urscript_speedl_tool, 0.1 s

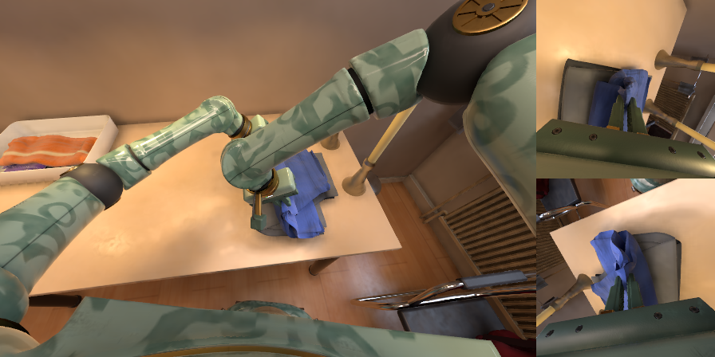R 42 439 230, 40 91 11, -91 41 -9, 8. L 11 440 422, 63 76 18, 75 -65 10, 8. Base. Head 5 55. Camera 550, 0 82 57, 100 0 0

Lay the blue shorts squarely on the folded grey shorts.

speedl(in_tool([0.001, 0.078, 0.019, 0.00, 0.00, 0.00]), a=5) # right
rq_move(243) # right
speedl(in_tool([-0.001, -0.081, 0.005, -0.02, 0.00, -0.01]), a=5) # left
rq_move(244) # left
set_base([0.000, 0.000, 0.00])
set_head([0.00, 0.00])
